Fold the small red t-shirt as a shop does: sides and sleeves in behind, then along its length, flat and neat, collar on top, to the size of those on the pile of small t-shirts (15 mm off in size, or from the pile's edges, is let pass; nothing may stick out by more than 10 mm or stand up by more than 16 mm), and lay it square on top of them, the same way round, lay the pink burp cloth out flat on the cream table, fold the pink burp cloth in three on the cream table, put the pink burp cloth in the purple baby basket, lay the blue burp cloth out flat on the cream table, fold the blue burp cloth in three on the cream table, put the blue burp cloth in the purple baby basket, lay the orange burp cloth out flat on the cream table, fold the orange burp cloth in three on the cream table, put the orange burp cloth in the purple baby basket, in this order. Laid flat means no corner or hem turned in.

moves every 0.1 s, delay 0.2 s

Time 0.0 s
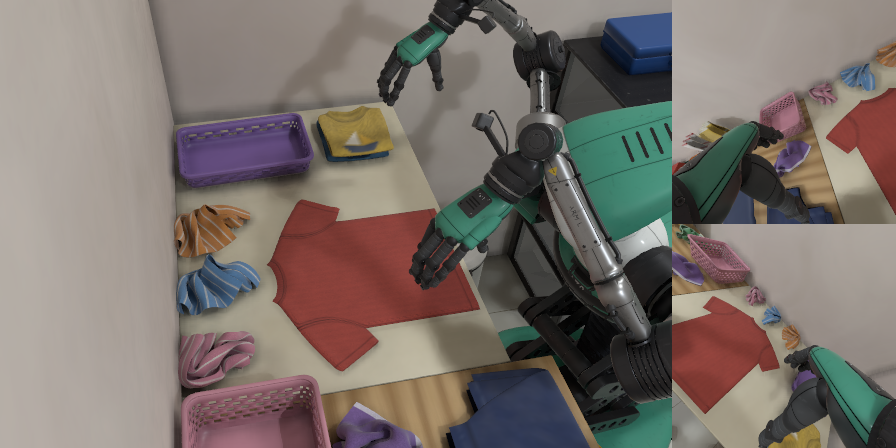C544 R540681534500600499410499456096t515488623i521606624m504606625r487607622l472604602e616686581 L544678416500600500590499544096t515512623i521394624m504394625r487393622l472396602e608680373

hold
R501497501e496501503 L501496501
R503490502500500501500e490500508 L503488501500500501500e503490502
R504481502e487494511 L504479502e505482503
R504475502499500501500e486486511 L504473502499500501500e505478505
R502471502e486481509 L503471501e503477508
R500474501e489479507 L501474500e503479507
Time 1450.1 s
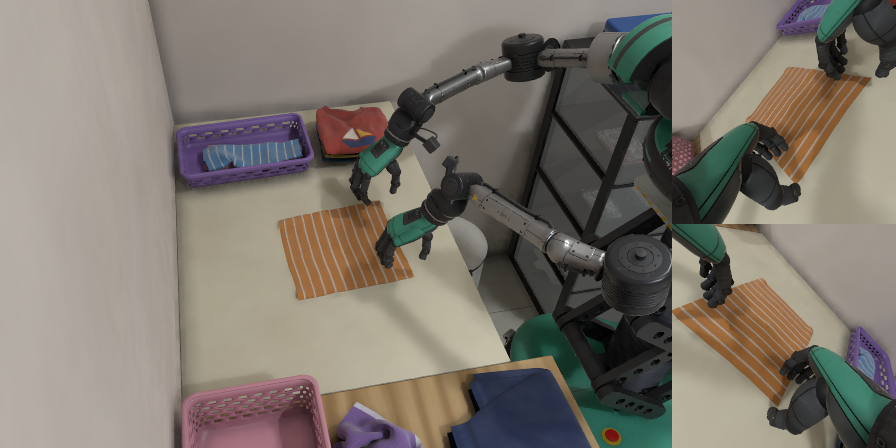C544 R526741522510599504409511459050t515515624i521579625m504580625r487580621l473582609e609689585 L537741477510599499599490490050t515485624i522421625m504421625r487420622l473418609e614682412

R500509502 L501509499500497500500
R500509502 L501509499500497500500
R500508502 L501508499
R499507502 L501507499500498500500
R499506502 L501506499500498500500
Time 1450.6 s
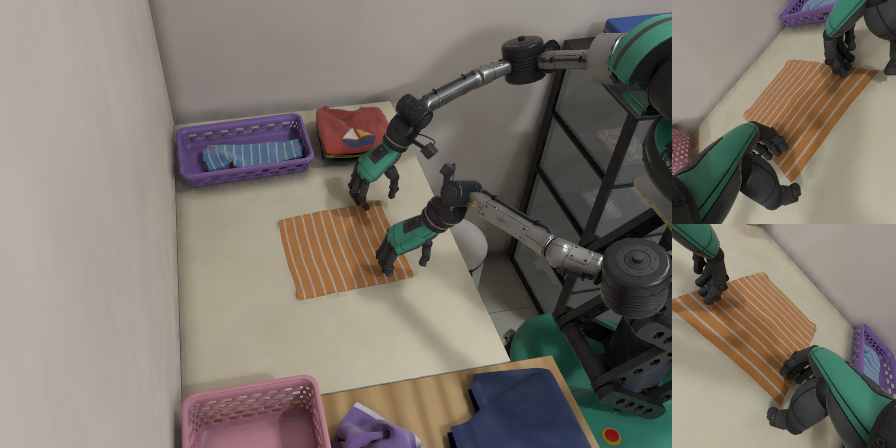C544 R525745523510599504409511459050t515515624i521579625m504580625r487580621l473582609e609691585 L538746476510599500599490495050t515485624i522421625m504421625r487420622l473418609e615684412

hold
hold
L500501500
hold
Ri500501501m500500501 Lm499499500
Li499500500
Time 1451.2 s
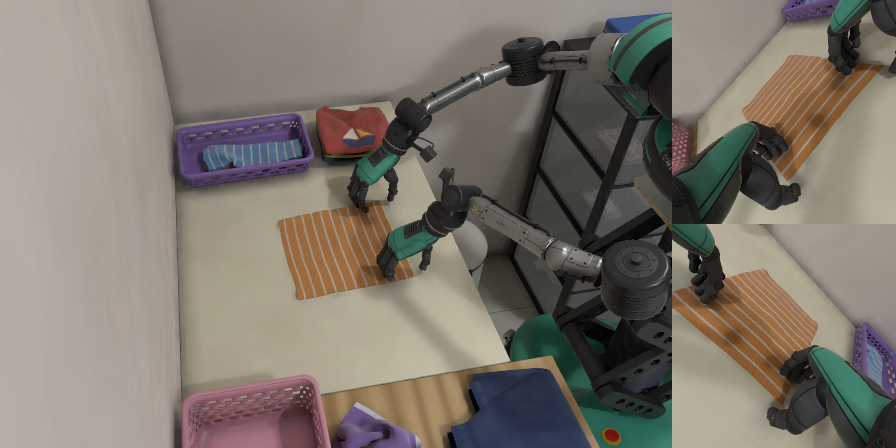C544 R525747524509599504410510459049t515515624i521579625m504579625r487580621l473582609e609691585 L538748476510599500599490498049t515485624i521421625m504421625r487420622l473418609e615685413

R503501500 L503500499
R508502499 L507500498
R512502497m500501500 L511500497
R514502497 L513500496
R515502497 L513500496
R516502497 L513501497m501500500
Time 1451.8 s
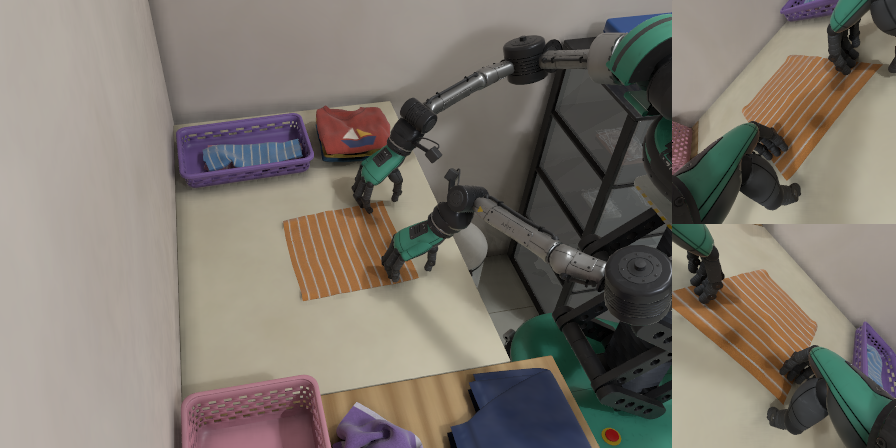C544 R528747523509600504409510459050t515515624i521580626m504580625r487580621l473582609e611691586 L541748475510600500599490498050t515485624i521421625m503420625r487420622l473418609e616686410

R516502497i500499499 L514501497e503498490
R517502496 L515500496
R519501495m500499500 L516500495i501500500
R520501496 L517501495
R520501496 L518501496
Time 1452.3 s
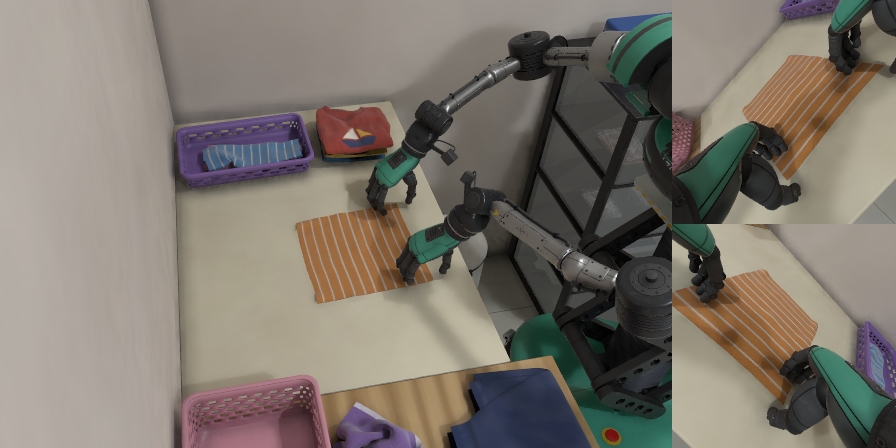C544 R536748521509600504409510459050t515515624i521579625m504580625r487580621l473582609e614691590 L549748473510600500600490498050t515485624i521421625m504420625r487420622l473418609e618685404

R520501496501500500500 L519501496
R521501495m501500501 L519501495
R521501495 L519501495i499500500m499501500
R520501495 L519501495m499501501
R520501495 L518501495e505498490
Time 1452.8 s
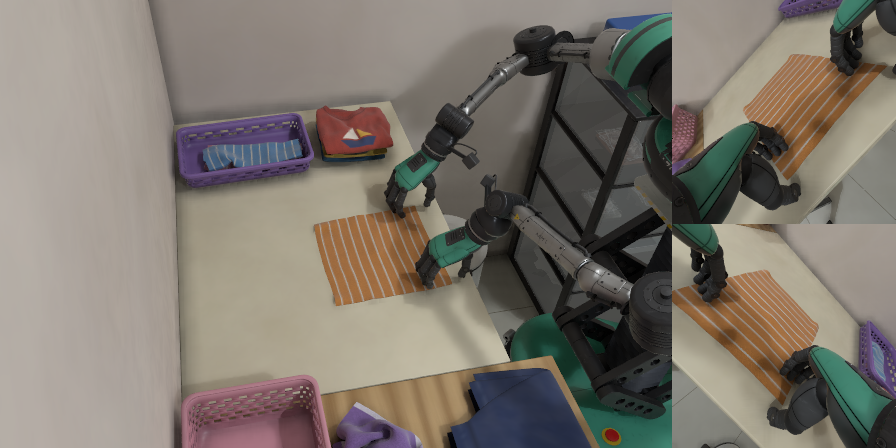C544 R547748519508600504409510459049t515515624i521579625m504579625r487580621l473582609e618689594 L559748471509600500600491498050t515485624i521420625m504420625r487420622l473418609e621686397

R519501496m500501500 L517501495
R519501496 L517501495
R518501496m499501500 L516501496
R516501496m499501501 L515501496
R515501496 L514501496
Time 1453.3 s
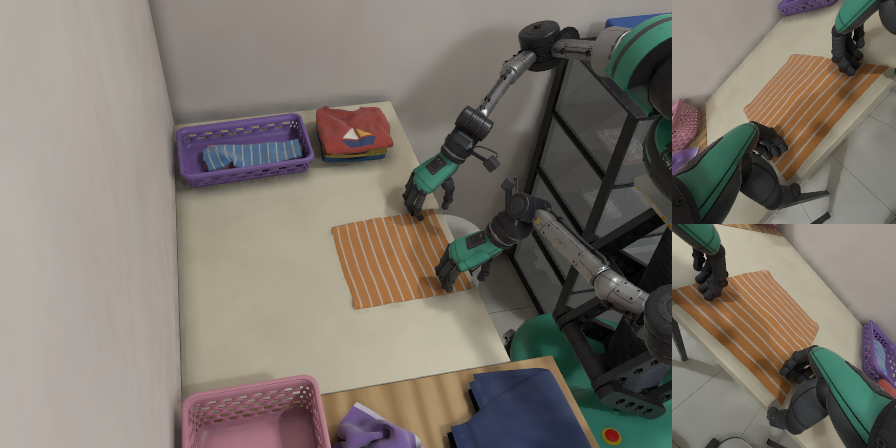C544 R557748517509600504409510459049t515515624i521579625m505579625r487580621l473582609e621688597 L568748469509600500600491498050t515485624i521420625m504421626r487420622l473418609e625686392

R515501497 L513501497m501500500
R514501497 L513501497
R513502497 L512501497m501499500
R510502498 L509501498m500499500
R506502499 L504501499500500499500
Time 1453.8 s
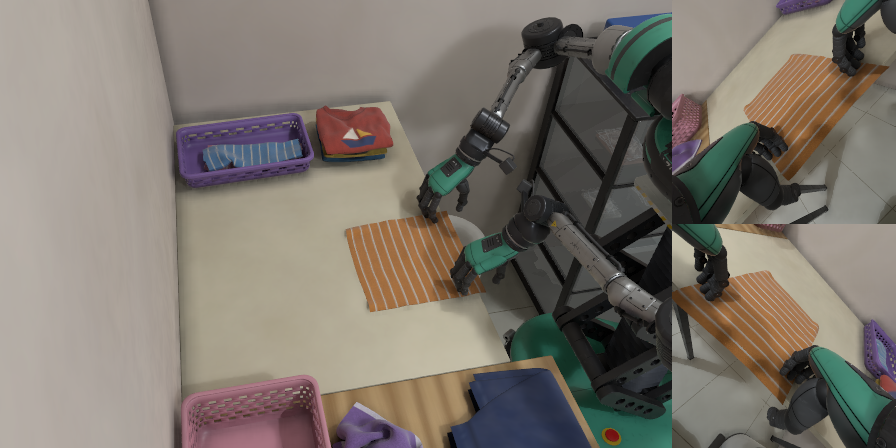C544 R565747515509600504409510459050t515515624i521579625m504580626r487580621l473582609e623687598 L575748467510600500600490498050t515485624i521420625m504421626r487420622l473418609e628687388

Rm501500500
hold
Li501500500
R501502501499500502500m500499500r500499500l500499500 L500502499500500502500i501501500m500501500r500501500l500501500
R501503501497500507500 L501503499500500507500m499501500
R501504501496499510500t500502500i500499500r500495500l500496500 L502504500500500511500t500498500i500501500r500505500l500504500e505503496
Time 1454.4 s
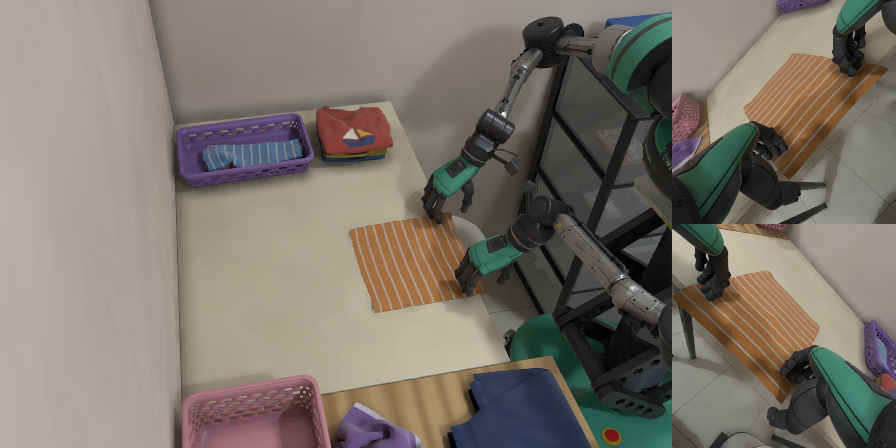C544 R567748515509600504409510459049t515515624i521579625m504579625r487580621l473582609e624687599 L577748467510599500599490498050t515485624i521420625m504420625r487420622l473418609e629687387

R501504501495500512500t500507500i500497500m500499500r500494500l500495500 L502504500500500512500t500493500i500503500m500501500r500506500l500506500e505504496
R501504501495500512500t500501500i500499500m500501500r500501500l500501500 L501504500501500513500t500499500i500501500r501500500l500499500e506506496
R501504501495500512500r500503500l500503500 L501504500501500513500i500499500r500497500l500497500
R501504502495500512500t500496500i500502500m500502501r500504500 L502504500501500513500t500504500m500498501
R502504502495500512500 L502504500500500513500
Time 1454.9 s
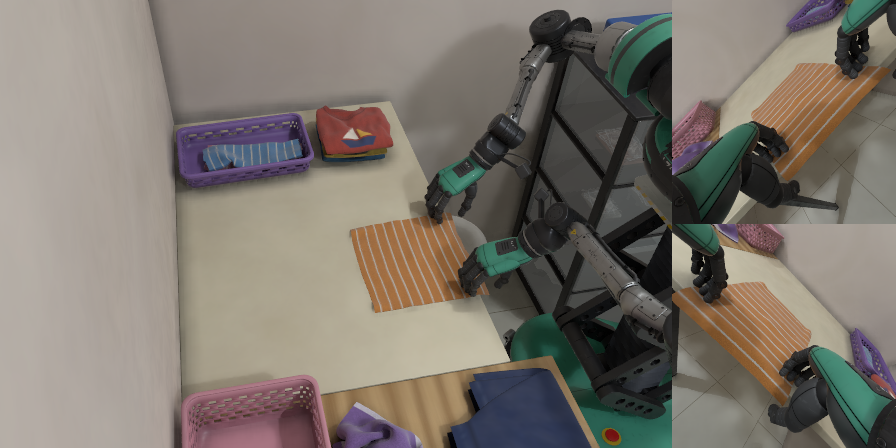C544 R567749515491600496409491459043t515519624i521577625m504577625r487576622l473578609e630685603 L577750466491600500600509498044t515481624i521423625m504423625r487424622l473422609e631689385

R502505501495499512500t500498500m499502501r500501500l500501500 L502504500500500512500r500499500l500499500
R501505500495499512500 L502504500501500511500m499498500
R501505500495500512500t500498500i500501500m500503500r500501500l500501500 L501504501501500511500t500501500i500499500r500499500
R501505501495500512500l500501500 L501504500501500511500e503507501
R501504501494500513500i500502500m500502500r500502500l500502500 L501503500500500511500l500499500
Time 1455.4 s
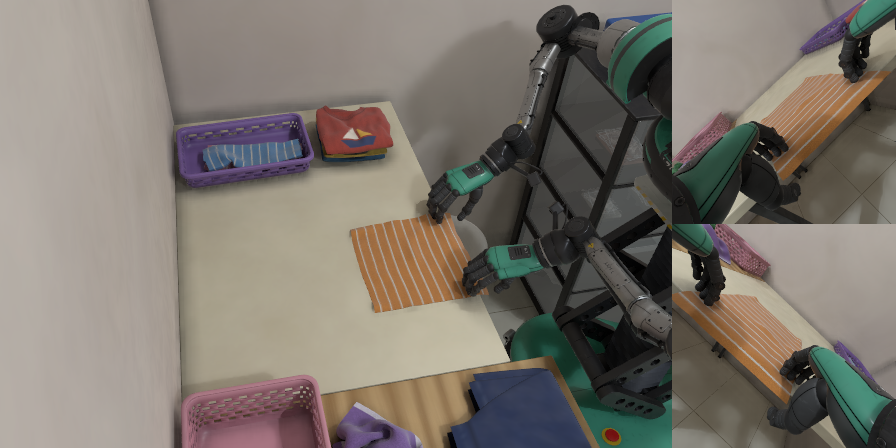C544 R567751515471595487414468460050t515515624i521579625m504580625r487580621l473582609e635684605 L577751466469595501595531498049t515485624i521421625m504421626r487421622l472418609e635694384

R500504501494500513500 L501503500500500511500m501500500
R500503500495500512500t500503500i500499500m500499500r500496500l500496500 L500503500501500510500t500497500i500501500m501501500r500504500l500504500
R500502499496500510500t500507500i500496501m500498500r500494500l500494500 L499502500501500510500t501493500i500503500m500502500r500506500l500506500
R499501499496499509500t500503500m500495500r500497500l500497500 L498501500500500510500t500497500m500504500r500503500l500503500
R498501499496499509500t500505500i500497500m500498500r500497500l500497500e500506497 L499501500500500510500t500494500i500504500m500503500r500503500l500503500
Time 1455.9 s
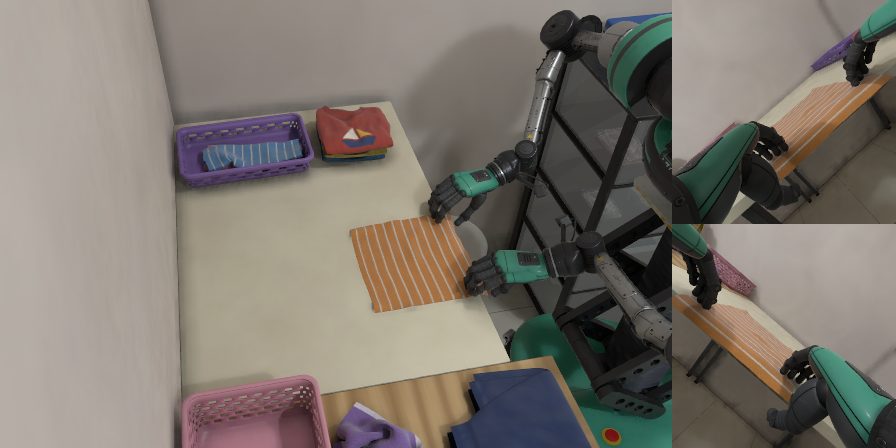C544 R567753515451584477424446465053t515514624i521581625m504582625r487581621l473583609e638687605 L577753466451587501587549498050t515485624i521421625m504420625r487421622l472419609e637698384

R498501499496500510500t500501500i500498500m500498500r500499500l500499500 L498501500500500510500t500499500i500502500r500501500l500501500
R498500499496500511500i500498500r500497500l500497500 L498501500501500511500t500498500m500501500
R499501500495500511500t500506499i500495499m500497499r500496500l500496500 L498501500501500512500t500492498i500505499m500503499r500502500l500502500e499508506
R498501500495500511500t500501500i500498500m500495500r500499500l500499500 L498501500501500513500t500499500i500503500m500504500
R498498499t500505500i500497500m500498500r500497500l500497500 L498499500500500509500t500496499m500502500r500504500l500504500
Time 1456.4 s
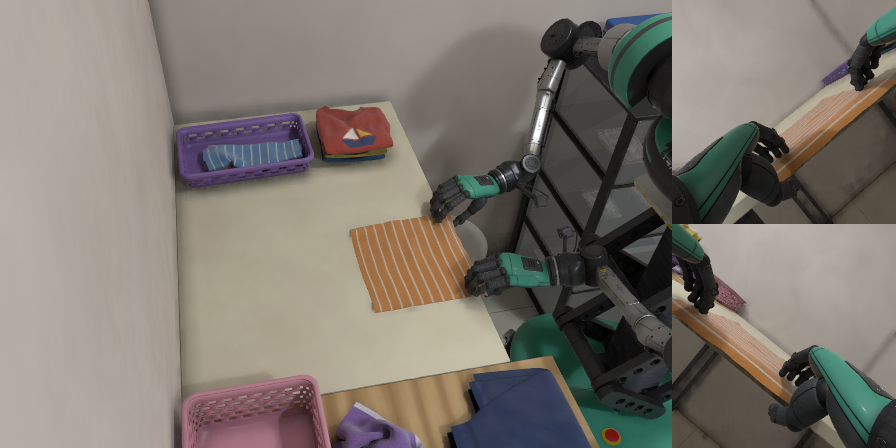C544 R565753514437572471435431470043t515519624i521576626m504578625r487575622l472577609e639692604 L575753466435576502576565498040t515479624i521425625m504424625r487426622l472424609e639702386

R497492498501500498500t500499500i500499500m500499500 L498494500500500501500t500501501r500502500l500502500
R498489499503500494500t500503500i500495500m500495500r500495500l500495500 L499491500t500498500i500504500m500505500r500505500l500505500
R500490499t500503500i500495500m500493500r500495500l500495500 L500491500t500498501r500505500l500505500
R501492500501500498500m500489500r500495500l500495500 L501492500t500497500i500504500m500506500r500505500l500505500
R500493501501500497500t500503500i500495500m500495500r500495500l500495500 L500493500500500497500t500497500i500504500m500505500r500504500l500504500
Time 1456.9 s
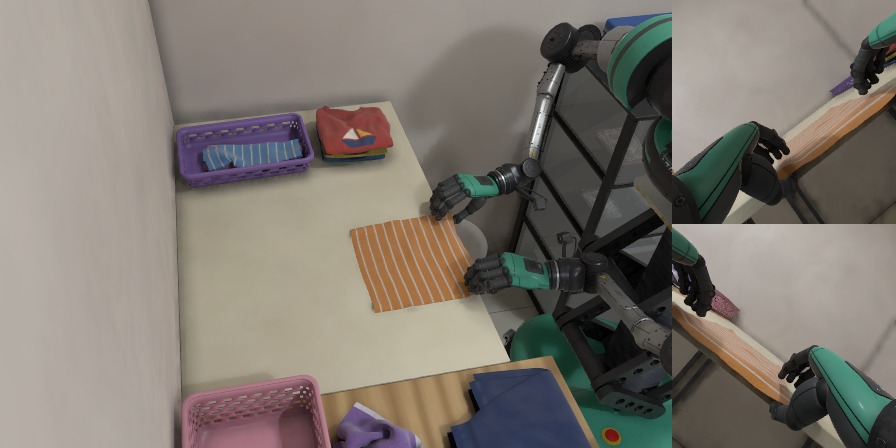C544 R564750513433568469438427471035t515523624i521571625m504574625r487570622l472572609e639692604 L574751466428569502569572498032t515475624i521429625m504428625r487430622l472428609e638703387

R501493500501500497500t500507500i500495500m500495500r500495500l500495500 L501494500t500496500i500509500m500505500r500505500l500506500
R502494500501500498500t500508500i500495500m500495500r500495500l500495500 L502494500500500498500i500504500m500505500r500505500
R502496500t500510500i500495500r500495500l500495500 L502496500t500492500i500505500m500505500r500505500l500506500
R501497501t499503500i500495500m500495500r500495500l500495500 L501497500t500496500i500505500m500505500r500505500
R501498500500500499500t499503500i500495500m500495500r500495500l500495500 L501498500500500499500t500496500m500505500r500505500l500506500
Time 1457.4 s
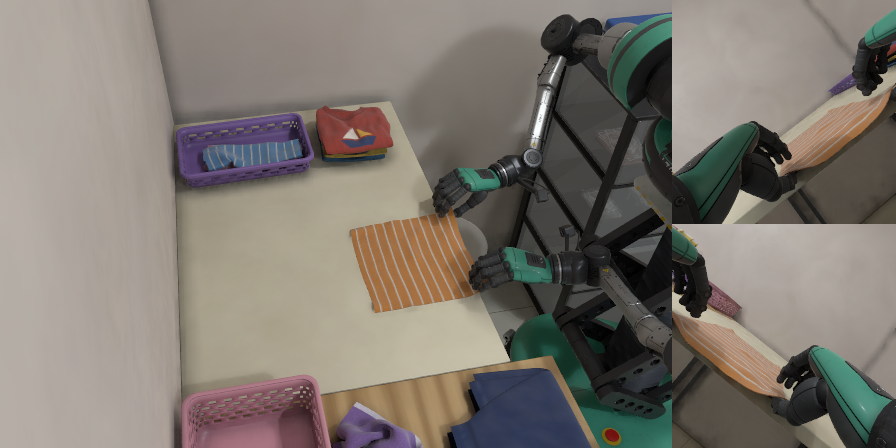C544 R565747514437572471435430470017t516531624i521563625m504563625r487562622l472564609e639689605 L575747466430572502572570498018t515470624i521438625m504437625r487438622l472437609e639701385

R501499500501500498500t500503500i500495500m500495500r500495500l500495500 L500498500500500498500t499496500i500505500m500505500r500505500l501506500
Ri500495500m500495500r500495500l500495500 L500499500500500498500t499496500i500505500m500505500r500505500l501506500
Rt500504500i500494500m500495500r500495500l501495500 Lt500495500i500505500m500505500r500505500l500506500
Rt500504500i500494500m500495500r500495500l501495500 Lt500495500i500506500m500505500r500506500l500506500
Rt500504500i500494499m500494500r500494500l500495500 Lt500495500i500506499m500505500r500506500
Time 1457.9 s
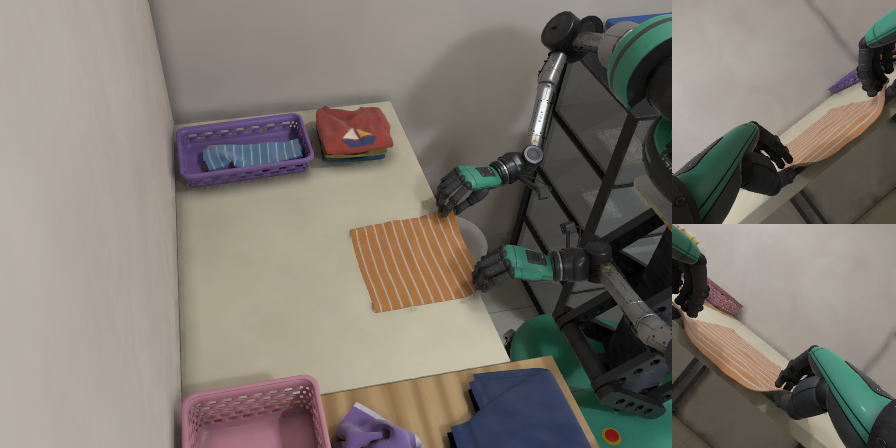C544 R565746514438573471434432469003t515537624i521555626m504555625r487554622l472556609e639687606 L575746466432573502573568499004t515463624i521444626m504444625r487446622l473445610e639701385

Rt500505500i500494498m500494500l500496500 Lt500494500i500506499m500506500
Rt500507499 Lt500492499
Ri499496499m500498499 Lt500493498m500503499
Rt502515495i499492497m501496497 Lt501482494i498509497m500506497
Rt503523491i498487495m501493496 Lt502474490i498514495m501508496
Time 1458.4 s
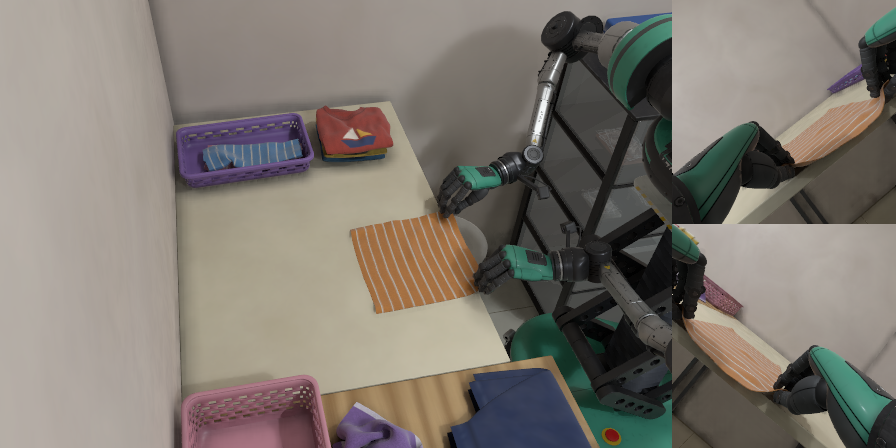C544 R565746514438573471434432469000t514538626i522551626m503548627r487547622l472549609e639687606 L575747466432573502573568498000t515461626i522449626m504450627r487453622l472451610e639701385

Rt503526489i498485494m501492496 Lt503471488i498515493m501509495
Rt503525489 L500500500
hold
Rt504525489
hold
R499498500501500497500 L500498500500500498500
R497495500502500494500 L498494500500500494500e496491498
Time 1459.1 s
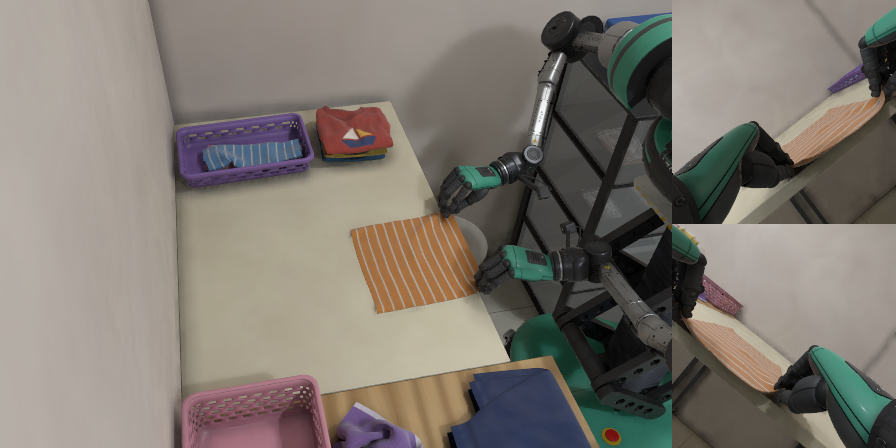C544 R565746514438573471434432469000t514541625i521550625m503547626r487547622l472549609e639687606 L575747466432573502573568498000t514460626i520451625m503451626r487453622l472451610e639701385

R496492499503500491500 L497492499500500491500
R496492498503500490500 L496491499500500489500
R496492499504500490500 L495491499500500489500
R495491499504500490500 L495490499500501489500
R494491499504500489500 L494491499500501488500
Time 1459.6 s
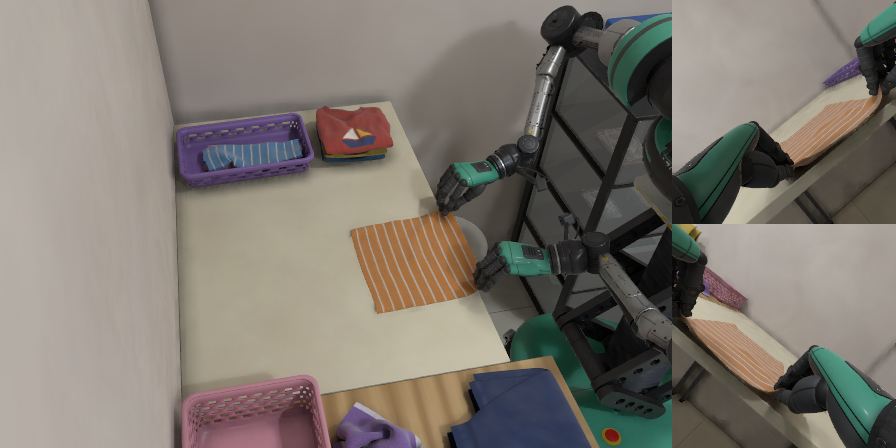C544 R564744514447581474427441467000t514541625i521550625m503547626r487547622l472549609e638684606 L574744466441581502581559499000t514460626i520451625m503451626r487453622l472451610e637697383

R493491498504500487500 L493490499501501487500
R492491498504499485500 L492490498501500486500e493482497
R491491498504499484500 L490490497502501485500
R489491498504500484500 L488490497502501484500
R488492497503500483500 L487491497502501483500
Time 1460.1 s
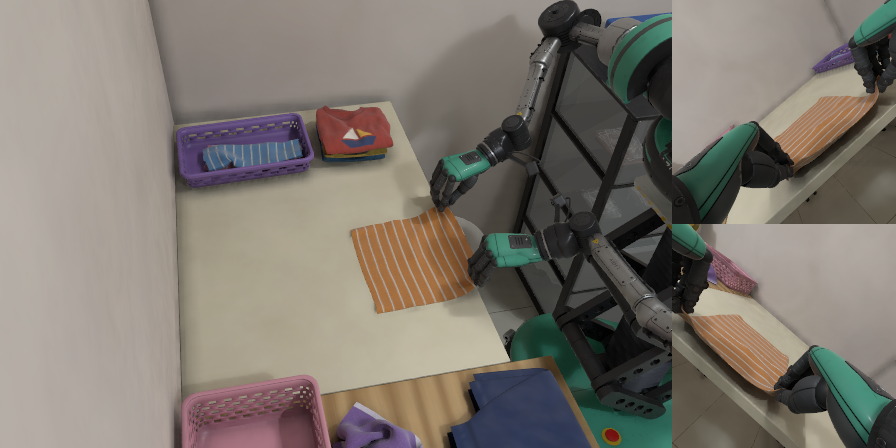C544 R561740513465592481416461462000t514541625i521550626m503548626r487547622l472549609e634681606 L571740466461592504592539498000t514460625i520451625m503451626r487453622l472451610e635690382

R487493497503499482500 L486493498502501482500
R486494497504499482500 L485494497503500482500
R485495496504500482500 L484495497503500482500
R485496495504500481500e472509480 L483496497503500482500
R485498496503500482500 L483498496502500482500e487489512
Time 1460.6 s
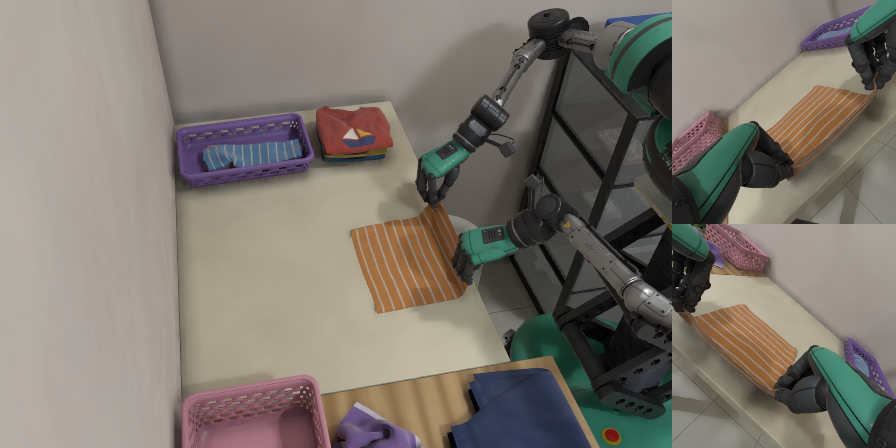C544 R555737512495599488409490459000t514541625i521550626m503548626r487547622l472549609e625684601 L565737464491599509600509498000t514460625i520451625m503451626r487453622l472451610e631682382

R484500496503500483500 L483500496503500483500e487491513
R484502496503501484500 L483501497503499484500
R485504496503501485500 L485504497503499485500
R486504497503501486500 L485504497502499486500
R487506497503501487500 L486506497502499487500
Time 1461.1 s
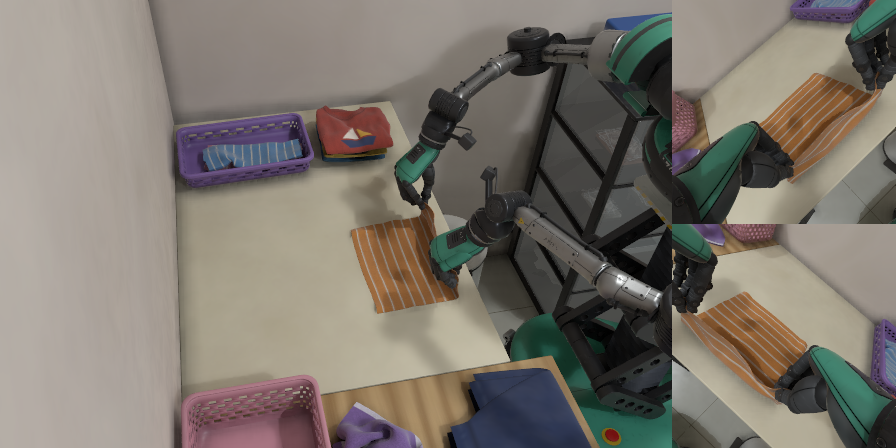C544 R548736510527596496411523459000t514542625i521550626m503548626r487547622l472549609e611688588 L557736463523596514597477498000t514459625i520451625m503451626r487453622l472451610e624678388

R488507497503501488500 L488507497501499488500
R489509498503501489500 L489508497501499489500
R490509498503501490500 L490508498501499490500
R492509498503500491500 L491508498501499490500
R494508498502500492500 L493508499500500492500
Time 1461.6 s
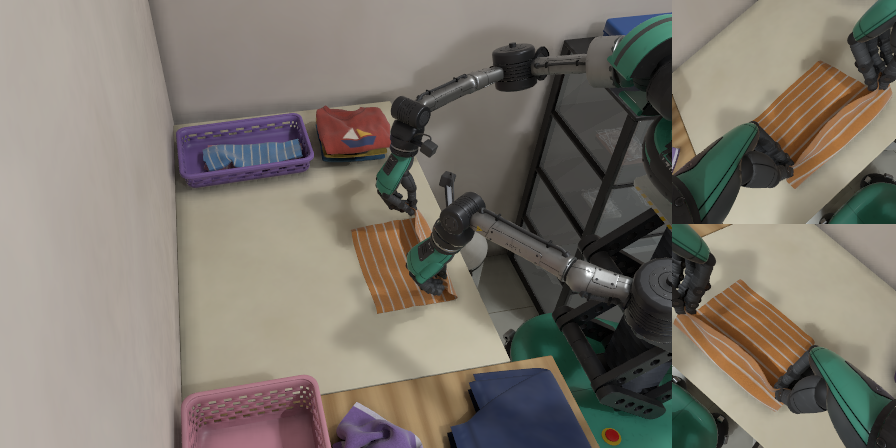C544 R541739509549587501419545463000t514542624i521550626m503548626r487547622l472549609e601690575 L551739461545587518589455498000t514459625i520451625m503451626r487453622l472451610e619679399

R495508498502500493500 L494508499500500493500
R496507499503500495500 L495507499500500494500
R497507499503500495500 L496507499499500495500
R497507499502500495500 L497507500499500495500
R497507499502500495500 L497507500500500495500
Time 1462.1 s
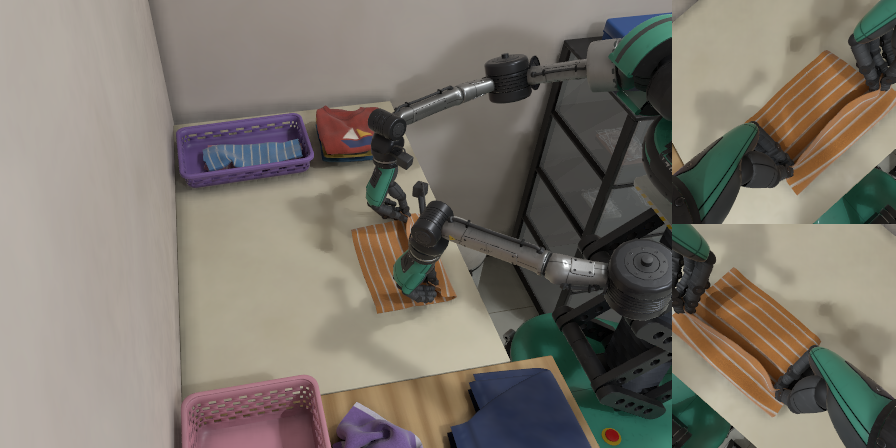C544 R538744508561579505426558466000t514542624i521550626m503548626r487547622l472549609e596690564 L548743460558579520581442498000t514459625i520451625m503450626r487453622l472451610e614681410

R498506499502500497500 L498505500500500496500
hold
L500500500
hold
hold
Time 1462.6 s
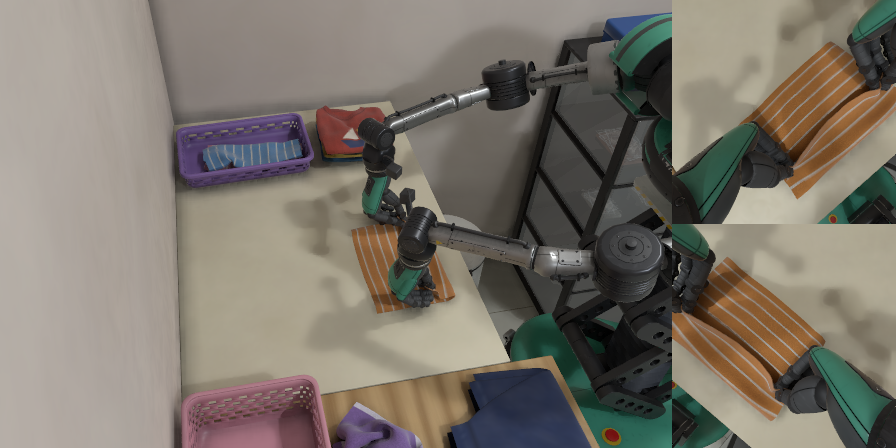C544 R537747508566575508431564468000t514542624i521550626m503548626r487547622l472549609e594690557 L547746460564575520576435498000t514459625i520451625m503450626r487453622l472451610e613682418

hold
hold
R500499500 L500499499
L499499499
R499498500 L499498500
hold
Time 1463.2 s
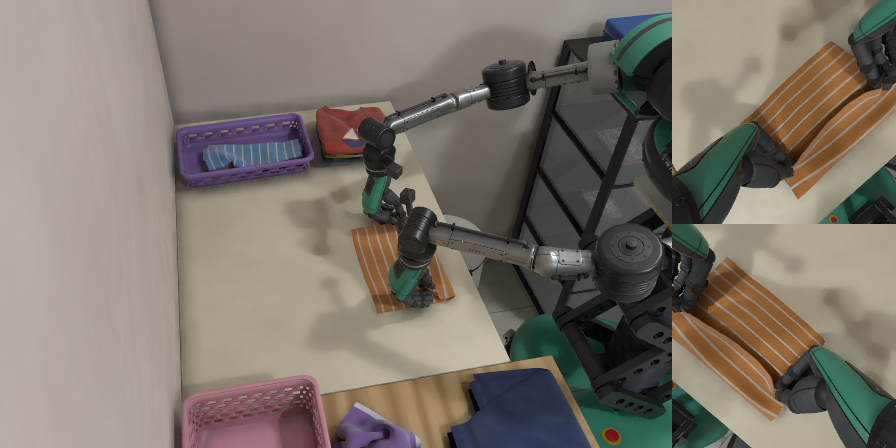C544 R537746508566575508430564468000t514542624i521550626m503548626r487547622l472549609e594690558 L547746460563575519577436498000t514459625i520451625m503450626r487453622l472451610e613682418

R499499500 L499499500500500501500t504473489
R499499500498500505500t503517493i500490496m501496497r500503500l500502500 L499499500499500506500t503480492i500508496m502504496r500497500l500497500
R498499499497499511500t502508497i500496498m501500498r500504500l500504500 L499499500499501511500t502490496i501502499m501501498r500496500l500496500
R499499500496499515500t501495500i500507500m501510500r500510500l500509500 L500500500499501515500t501503499i501493500m501493499r500490500l500491500
R499499500495499516500t501501500i499504501m501503499r500503500l500503500 L499500500499501516500t501501499i500498499m500499499r500496500l500496500e509498470
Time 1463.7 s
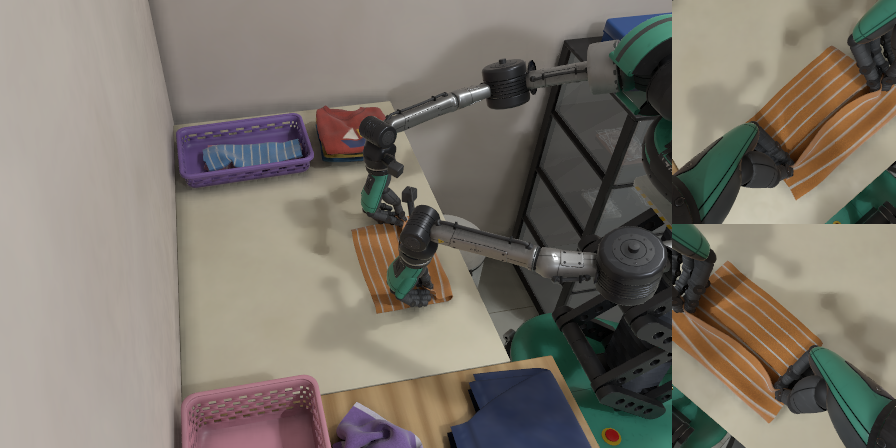C544 R536746507562578506427560467000t514541625i522550625m503549626r487548622l473550609e594690559 L546746460559579519580440499000t514459625i521449626m504449626r487452622l473450610e613681416

R499499500495500516500t501496500i499508499m501508499r500506500l500506500 L499500500499501516500t501506499i499493499m500494499r500493500l499493500
R498500499495500516500t501498500i500504499m500502500r500502500l500503500e514501524 L499499501499501516500t501504500i499496500m500497500r500497500l500497500
R498500499495499515500t500492500i500507499m500507500r500508500l499508500 L499499501499500515500t500508500i500492500m500492500r500492500l500492500
R499499499496499514500t500497500i500502500m500502500r500503500l500503500 L499499500499500515500t500504500i500497500m500496500r500496500l501496500
R499500499496500512500t500493500i500506500m500506500r500507500l500507500 L499501501500500513500t500508500i500493500m500492500r500492500l501493500
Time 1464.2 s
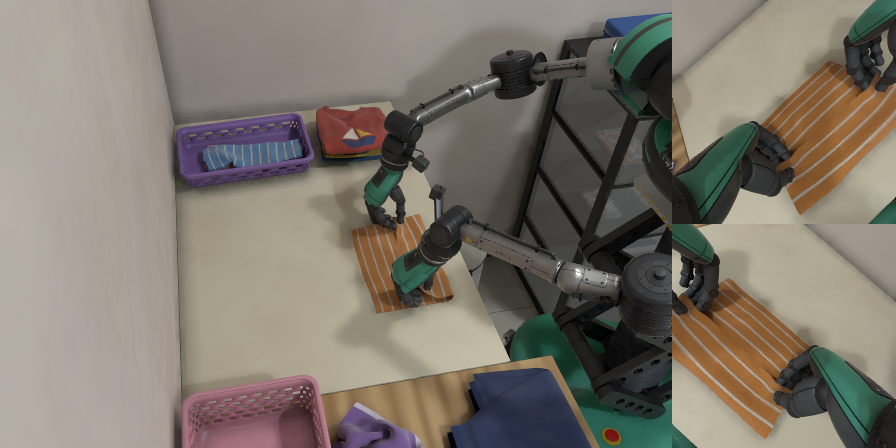C544 R534747506537593499414534461004t515538624i521557625m504557625r487556622l472558609e601693572 L544746460534593515594466498006t515463624i521442625m504443625r487443622l472441610e618681402

R498500499497500511500t500490500i500509500m500510500r500509500l500509500 L498500501500501511500t500511500i500489500m500489500r500491500l500489500
R498500499498500507500t500485500i500514500m500513500r501509500l499514500 L498500501500501507500t500513500i500488500m500488500r500490500l500488500
Rt500489500m500511500r500510500l500511500 Lr500491500l500491500
R500497500r500507500 L500497499
R500494500r500505500l501502500 L500493499
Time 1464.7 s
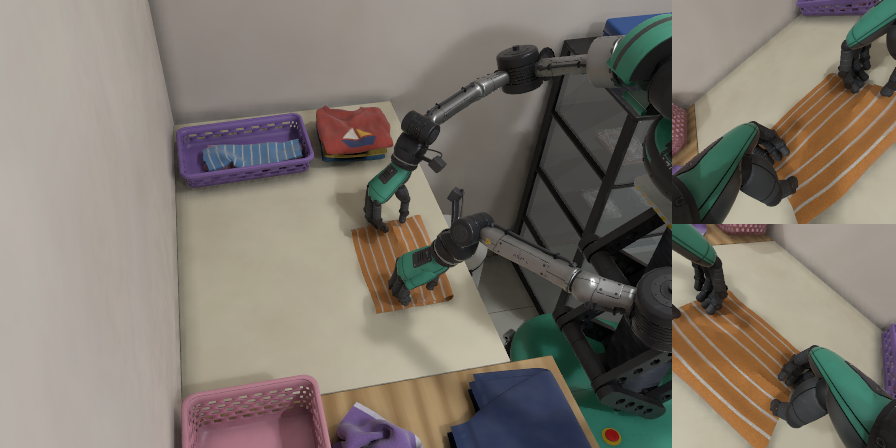C544 R533746506520598494410515459033t515523625i521571625m504570625r488569622l471573609e606693579 L542747461516598514599484497035t515478624i521428625m504428625r487430622l473426610e621682395

R499490500 L499489500
R499487500 L499487500
R499485500 L499486500
R499486499 L499487500
R499491499 L499491500
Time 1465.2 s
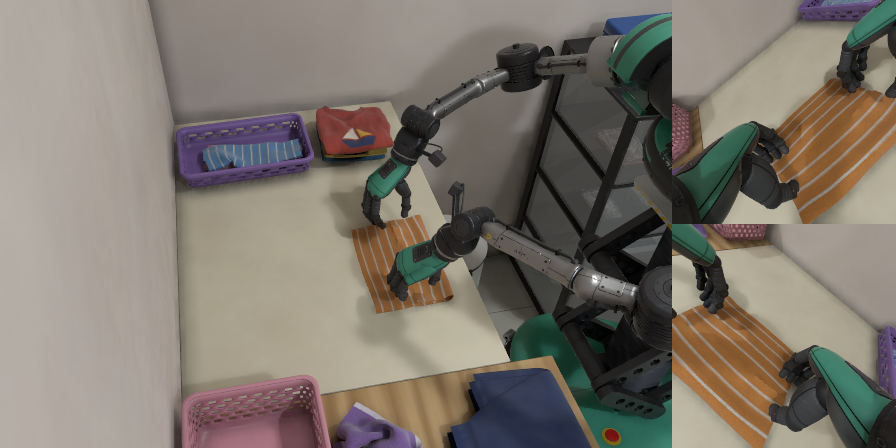C544 R532742506520598494410516459040t515519624i521574625m504575625r488575622l472577609e606692580 L542742460516598514599484497040t515481624i521426625m504426625r487425622l473424610e621680395

R500497500
hold
hold
R508500502501500501500t500499500i500501500r500501500l500501500 L508500501498500500500i500499500m500499500r500499500l500499500
R515500504502499502500t500498500m500501500r500502500 L516500502497500501500t500502500i500498500m500498500r500498500l500498500
R519500505502499502500i500501500l500501500 L519500502497500502500e504496491
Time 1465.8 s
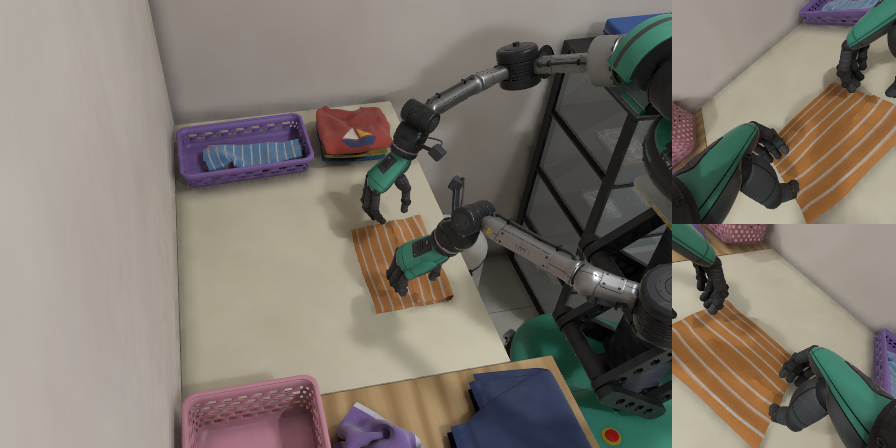C544 R532739505520598494410516459040t515519624i521574625m504575625r488575622l472577609e605691580 L542739460516598514599484497040t515481624i521426625m504426625r487425622l473424610e621679395

R519500505503500502500t500498500i500502500m500502500r500502500l500502500 L519501502497500501500i500498500m500498500r500498500l500498499e504495492
R519502505503500502500 L519503502496501501500
R518503505503499503500t500498500i500502500m500503500r500502500l500502500 L519503502496501501500t500502500i500498500m500498500r500498500l500498500
R516504504503499503500m500502500 L517505502496501501500l500498500
R514504503504499503500t500498500i500502500m500502500r500502500l500502500 L514505502496500502500t500503500i500497500m500498500r500498500l500498500
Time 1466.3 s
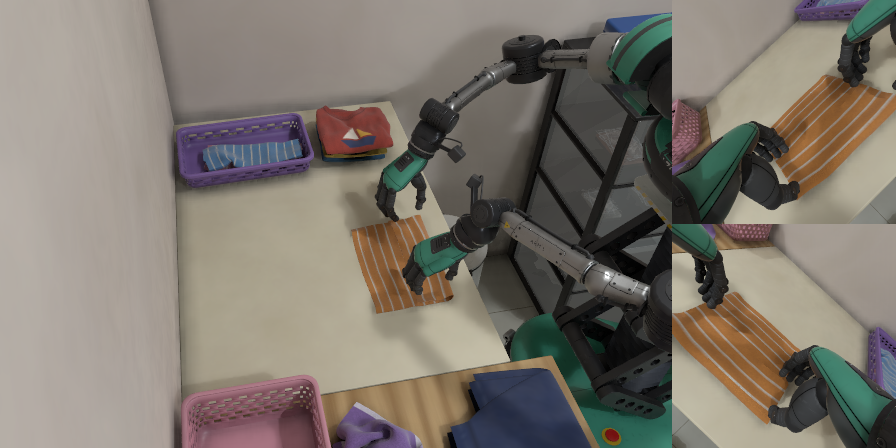C544 R541740508516599498410514459044t515517624i521577625m504576625r488577622l472579609e610690586 L550740461513599508599487498044t515483624i521424625m504423625r487423622l473421609e623677391

R510504502504500503500 L510506501496500502500
R506505501503500503500 L506507501496501501500l500499500
R503508501 L503509501497501500500
R501510501501499500500 L501510501
R500511500 L500511500
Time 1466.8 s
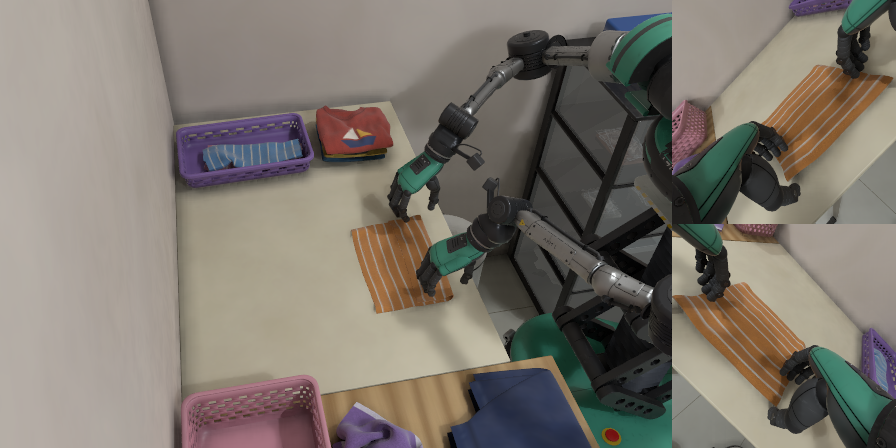C544 R547742510510599503409510459049t514515624i521579625m504579625r488579622l472581609e613690590 L557743462511599501599489498050t515486624i521421625m504421625r487421622l473419609e624678390

R500511499 L500511500
R500507500 L501507500
L501503500
hold
hold
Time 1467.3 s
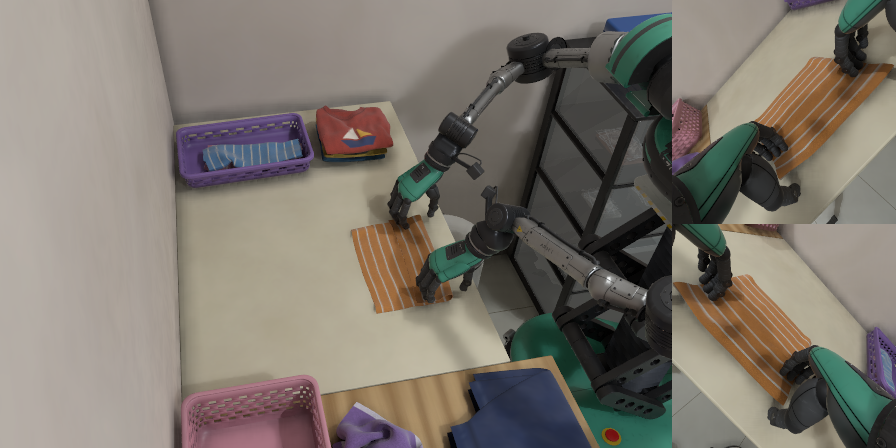C544 R547747510510599504410511458048t514515624i521579625m504579625r488579622l472581609e614692589 L557748462511599500599489498050t515486624i521420625m504421625r487421622l473418609e623681391

R504501501m500501501 L504501501m501499501
R509501502 L509500502i500500501
R512501502i500501501 L512500502e501498497
R513501502 L513501502e502498496
R514501503 L514501502e502500496
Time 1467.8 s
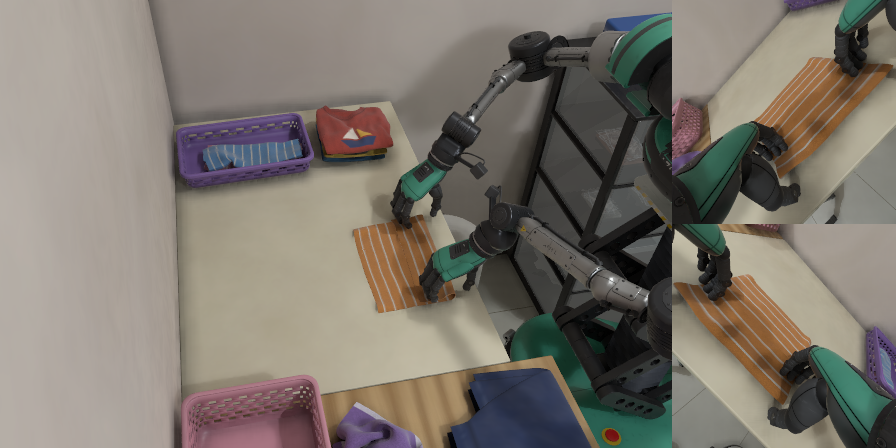C544 R550747511509599504410510458049t514515624i521579625m504579625r488579622l472581609e615691590 L559748462510599500599490498051t515486624i521420625m504420625r487421622l473418609e624681391

R515501503i500499500e506493508 L516501503e503501496
R516502503i500499499 L517501503i500501499e503501496
R516502503501500500500 L517501503m499500500
R517501503 L516501503m499501500
R516501503 L516501503
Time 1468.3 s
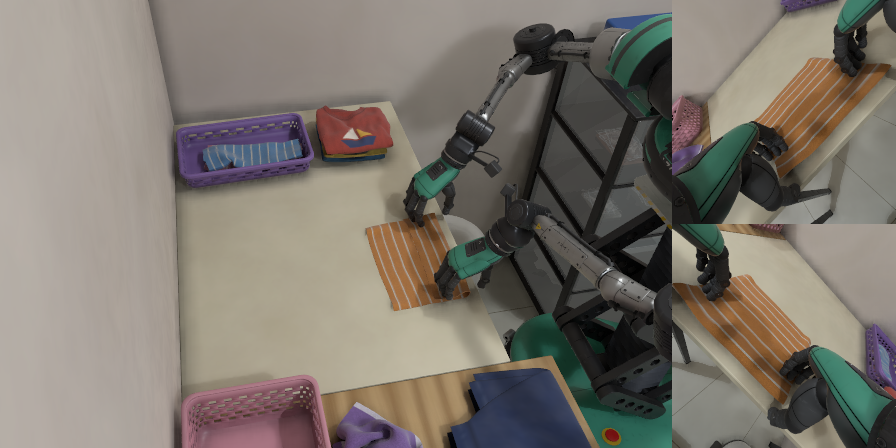C544 R557747512509600504410510458049t514515624i521579625m504580626r488579622l472581609e618689594 L567748464510599500599490498050t515486624i521421625m505420626r487421622l473418609e625680388

R514501503 L515501503
R513501502m499500500 L514501503
R513501502 L512501502
R511501502 L511501502
L507501501m501500500
